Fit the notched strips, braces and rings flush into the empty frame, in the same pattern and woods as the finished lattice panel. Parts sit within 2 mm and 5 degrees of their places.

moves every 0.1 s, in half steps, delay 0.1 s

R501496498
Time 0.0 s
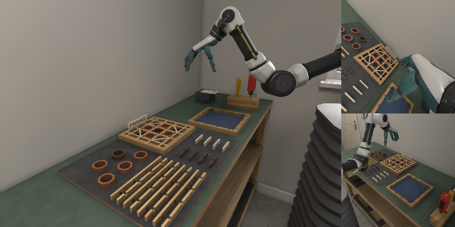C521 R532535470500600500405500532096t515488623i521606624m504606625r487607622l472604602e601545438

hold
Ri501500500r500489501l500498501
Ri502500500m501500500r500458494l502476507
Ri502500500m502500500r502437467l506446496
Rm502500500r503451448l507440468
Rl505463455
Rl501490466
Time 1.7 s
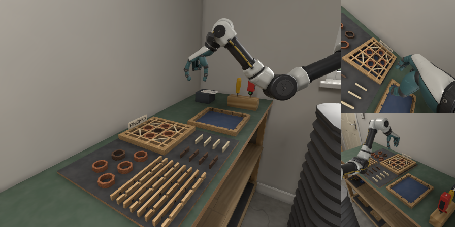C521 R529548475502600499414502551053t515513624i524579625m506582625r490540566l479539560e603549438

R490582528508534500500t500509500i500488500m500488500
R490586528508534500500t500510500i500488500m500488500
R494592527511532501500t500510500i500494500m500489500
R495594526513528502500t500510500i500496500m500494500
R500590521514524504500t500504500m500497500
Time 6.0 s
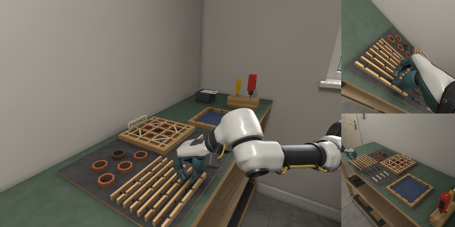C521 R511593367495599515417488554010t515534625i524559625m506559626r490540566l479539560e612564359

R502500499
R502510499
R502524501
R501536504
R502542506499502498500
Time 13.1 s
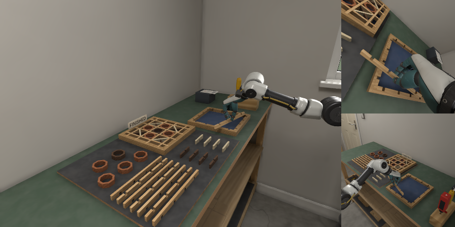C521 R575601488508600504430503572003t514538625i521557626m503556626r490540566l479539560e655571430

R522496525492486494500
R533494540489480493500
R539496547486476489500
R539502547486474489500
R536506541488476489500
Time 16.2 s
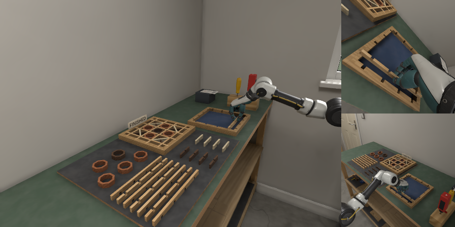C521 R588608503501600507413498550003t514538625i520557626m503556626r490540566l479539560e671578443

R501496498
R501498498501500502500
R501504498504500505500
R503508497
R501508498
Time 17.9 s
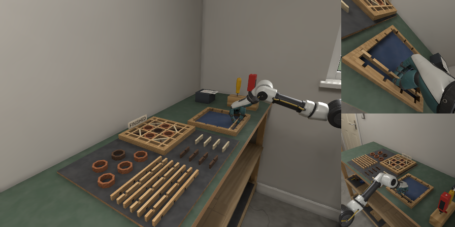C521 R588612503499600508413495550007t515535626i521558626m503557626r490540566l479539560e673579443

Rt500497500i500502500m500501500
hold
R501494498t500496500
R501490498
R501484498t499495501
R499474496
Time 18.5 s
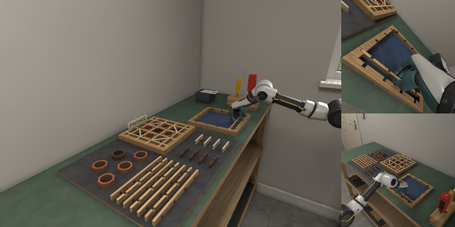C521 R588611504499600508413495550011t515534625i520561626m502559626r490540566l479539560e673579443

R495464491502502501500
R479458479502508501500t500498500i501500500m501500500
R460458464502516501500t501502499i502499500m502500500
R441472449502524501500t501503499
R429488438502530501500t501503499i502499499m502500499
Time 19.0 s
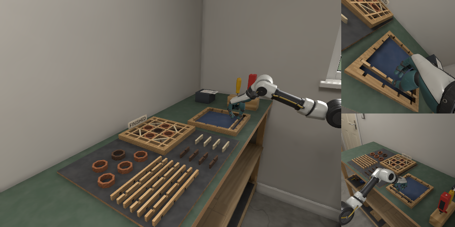C521 R584603500499600510417494555014t514531625i521561626m504559626r490540566l479539560e668577439

R424496435504532501500
R424496435504532501500t500502500m501501500
R429496438504530501500t500501500
R437496444504526501500m501500500
R448496453504522501500
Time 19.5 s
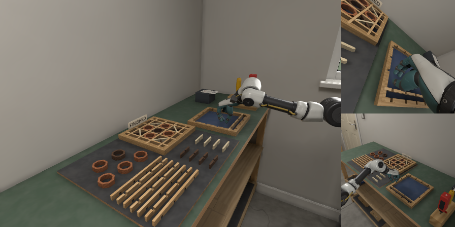C521 R565602484501599512435492575010t515534625i523559625m506559625r490540566l479539560e651568424

R462496464502516501500
R479496479
R494496494500504500500
hold
R501496498500500500500
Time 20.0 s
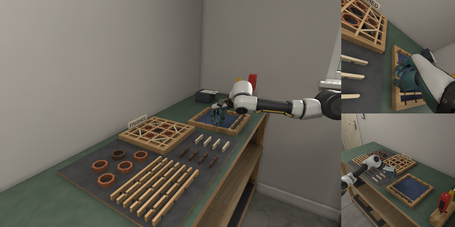C521 R556602476503599514445490583010t515534624i523559625m506559625r490540566l479539560e643561420

hold
B501503504
B505512515
B510524531
B514535546
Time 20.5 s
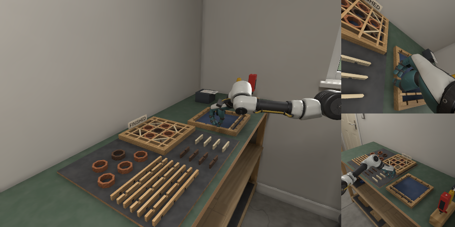C521 R553602473502599513443490582010t515534624i523559625m506559625r490540566l479539560e641560417

B516545558
B518550564
B519553567
B518551565
B516545559
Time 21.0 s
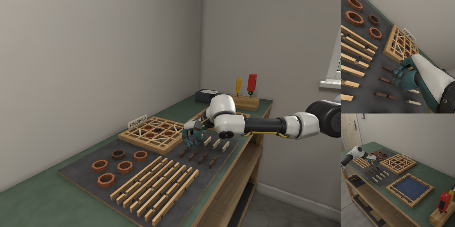C521 R516602418500599514427490567010t515534624i523559625m506559625r490540566l479539560e615560384

R507494504 B513535548
B510525533
R507496508 B505513517
hold
hold
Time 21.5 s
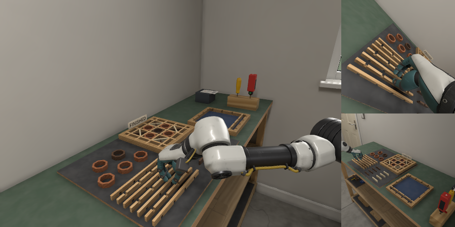C521 R499602375498599514417490555010t515534624i523559625m506559625r490540566l479539560e602561358

hold
hold
hold
hold
hold
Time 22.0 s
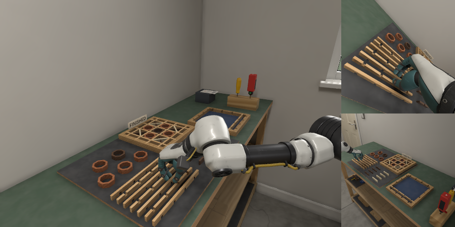C521 R499602377498599514417490555010t515534624i523559625m506559625r490540566l479539560e601560358

hold
R504498499
R504508499497500497500
R505516496496500495500
R504510499
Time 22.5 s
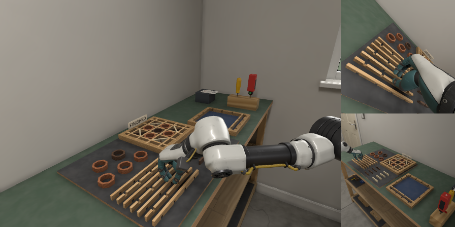C521 R500603376498599513417491555010t515534624i523559625m506559625r490540566l479539560e601560358

R503502497499500498500
hold
hold
hold
R501506498
R501514498
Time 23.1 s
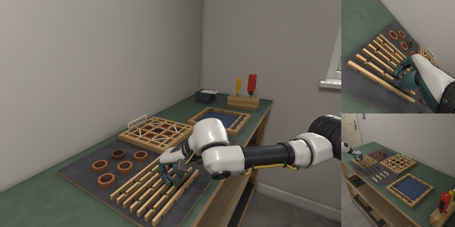C521 R500605376500599512417494555010t515534624i523559625m506559625r490540566l479539560e601560359

R501520498
R501518498
R501514498
R501508498
hold
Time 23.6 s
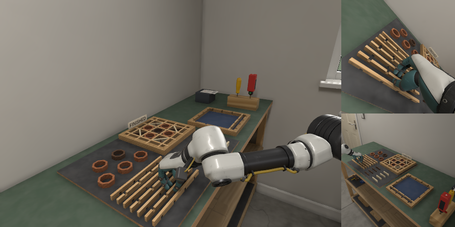C521 R500610376500599512417494555010t515534624i523559625m506559625r490540566l479539560e600560359

hold
hold
R502498499
hold
hold
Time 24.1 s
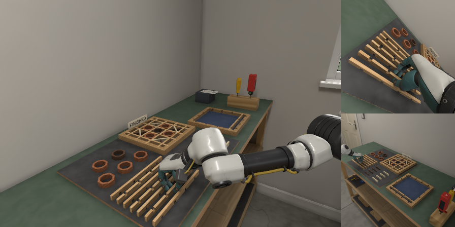C521 R500611376500599512417494555010t515534624i523559625m506559625r490540566l479539560e600560359

hold
hold
Rt501507500i498497500m499497501
Rt501507499m499497500
Ri498497500m499497500
Rt501508498i499497500m499496499
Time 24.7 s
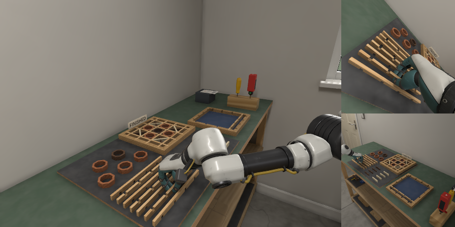C521 R500611376500599512417494555005t515537625i522558625m506558626r490540566l479539560e600560359

Rt501511497m499494498
Rt501513496i500496499
Rt501514496i500495499m499493497
Rt501514495
Rt500514495
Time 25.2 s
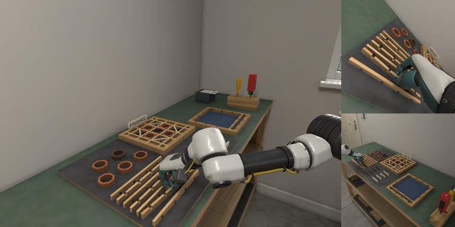C521 R500611376500599512417494555003t515539625i521558626m504557626r490540566l479539560e600560359

hold
hold
R502480501500498500500
R504464507
R510450526497492497500
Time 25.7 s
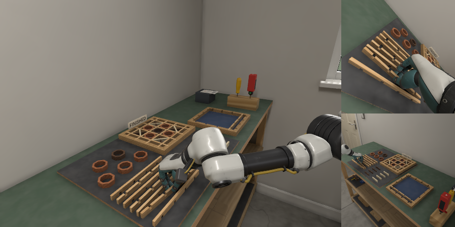C521 R500610376500599512417494555003t515540624i521559627m503557626r490540566l479539560e601560359

R516450545494484494500
R518462566493478490500
R520482573492474488500
R518492566493478490500
R514494548494484494500
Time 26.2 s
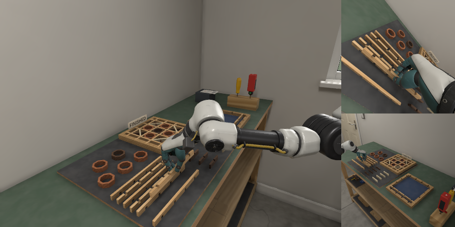C521 R503601389506600507409502542003t515540624i521559627m503557626r490540566l479539560e601563368

R509494524496490495500
hold
hold
hold
hold
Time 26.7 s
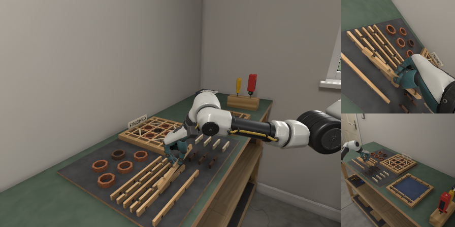C521 R505601396509599505406507534003t515540624i521559627m503557626r490540566l479539560e601563374

B500498497
B500490489
B501479478
B501469468
B501460458
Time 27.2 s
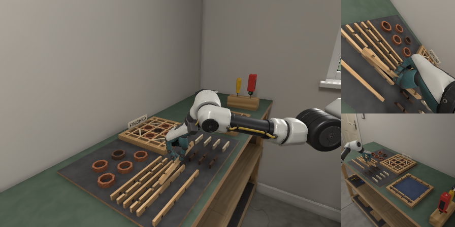C521 R507600404509599505407507537003t515540624i521559627m503557626r490540566l479539560e603563381

B500454452
B500450447
B500449445
B500451446
B500453449
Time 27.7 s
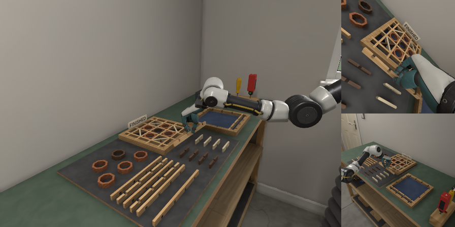C521 R525601460510599503416507554003t515540624i521559627m503557626r490540566l479539560e614564417

B500459456
B500467465
B501475474
B501486485
R498496494502500499500
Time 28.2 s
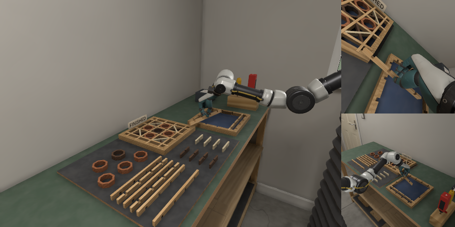C521 R547601502510599501425507566003t515540624i521559627m503557626r490540566l479539560e629564445

hold
hold
hold
hold
R503498503
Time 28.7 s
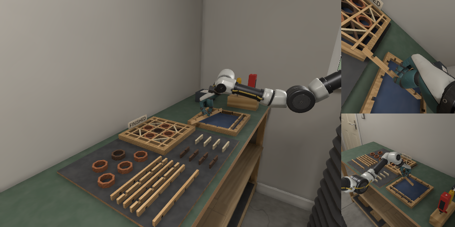C521 R548600503510599502426507567003t515540624i521559627m503557626r490540566l479539560e630563447

hold
hold
hold
hold
R514496511498494501500
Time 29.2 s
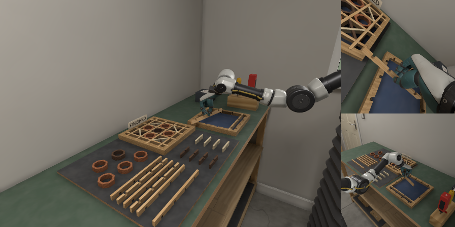C521 R548601504510599502426507567003t515540624i521559627m503557626r490540566l479539560e630563447

R525496528498486499500
R539496547495478497500
R545496553493474496500
R547502553493474496500
R541508546494476495500
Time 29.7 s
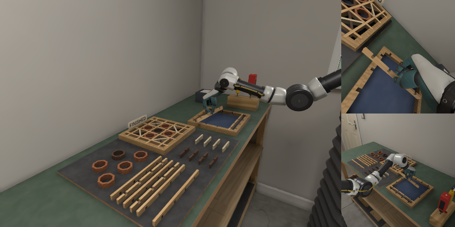C521 R555601513512599500418510556003t515540624i521559627m503557626r490540566l479539560e634564455

R530516531497484497500
R518518518498490499500
R507514504
hold
hold
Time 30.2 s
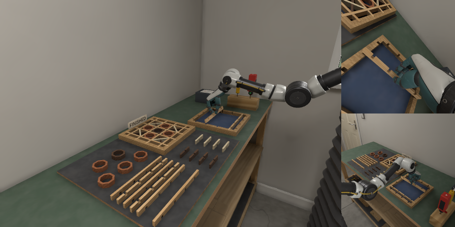C521 R562605521515599498411514544003t515540624i521559627m503557626r490540566l479539560e638563463

hold
R501502498
R502506499
R501506498
R501502498
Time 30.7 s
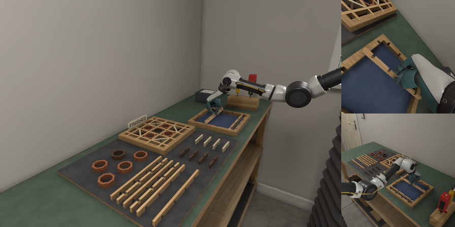C521 R562607521515599498411514544003t515540624i521559627m503557626r490540566l479539560e638564463

R504500499
R504498501
R505496503
R502496501
hold
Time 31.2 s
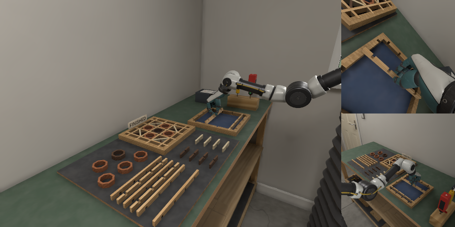C521 R562607521515599498411514544003t515540624i521559627m503557626r490540566l479539560e639564463

R499498498502500501500
R499498498504500505500
R501498496507500508500
R505498494510500514500
R506500494514500519500
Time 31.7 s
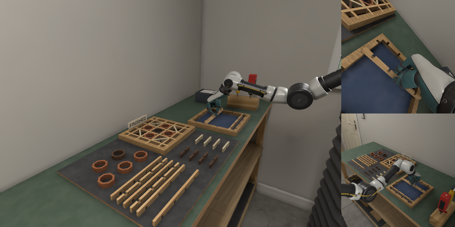C521 R562608521510599501411509544003t515540624i521559627m503557626r490540566l479539560e640566462

R508500493515500523500
R508500491515500523500
R506500494510500514500
hold
hold
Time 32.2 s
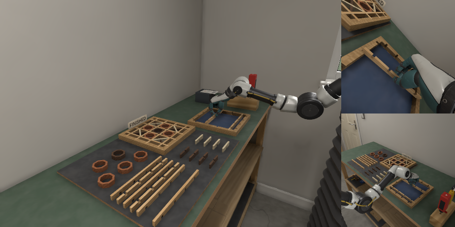C521 R563608521495599512411490544003t515540624i521559627m503557626r490540566l479539560e650576459

hold
hold
R501500498504500505500
R503506497505500509500
R503510497504500507500
R502508499
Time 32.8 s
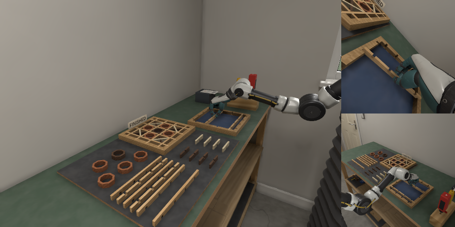C521 R563610521491599514411486544003t515540624i521559627m503557626r490540566l479539560e652577458

R502506499
R500504500
hold
hold
hold
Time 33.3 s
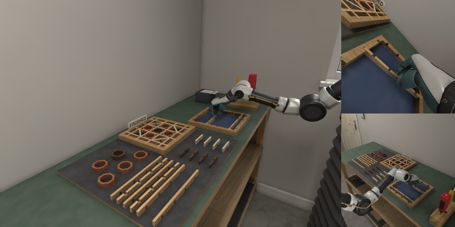C521 R563611521490599514411485544003t515540624i521559627m503557626r490540566l479539560e653578458

Rt499501499i500495498m501499499
Rt499500500i500498500m500499500
Rt500499500i500501500m500501500
Rt500498500i499504500m499503500
Rt500497500i499505500m499504500
hold
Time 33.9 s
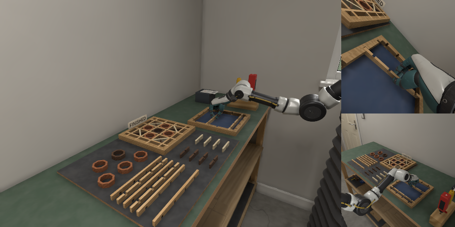C521 R563611521491599514411485544007t515537625i521560627m503558626r490540566l479539560e653578458

Ri501500500m501500500
R501494498i502497499m502499500
R501490498m503498499
R501484498i502497499
R500474494
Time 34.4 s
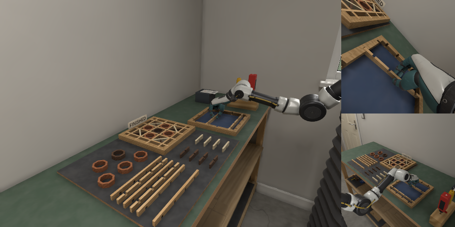C521 R563611521491599514411485544010t515535625i522561626m504560626r490540566l479539560e653578458

R495464489500504500500m501500500
R482458474499512498500
R466458456499520498500
R452472437499526498500
R443488428499532496500
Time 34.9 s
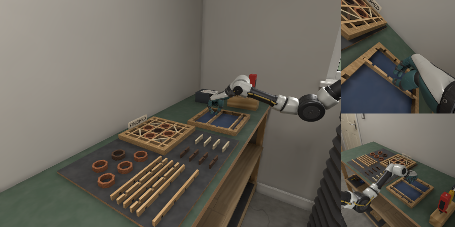C521 R559603516492599514415486551009t515535625i524559626m506559625r490540566l479539560e648576454

R439496422499536496500
R439496424499536496500
R444496427499534498500
R449494436501530498500
R459496448499524498500
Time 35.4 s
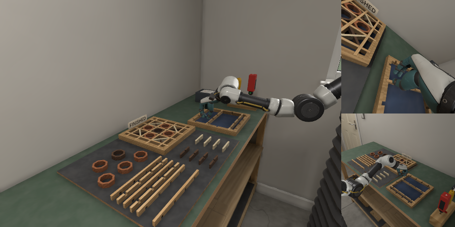C521 R544602497500599514434489574009t515535625i524559626m506559625r490540566l479539560e632569437

R469496459499518498500
R484498476
hold
hold
hold
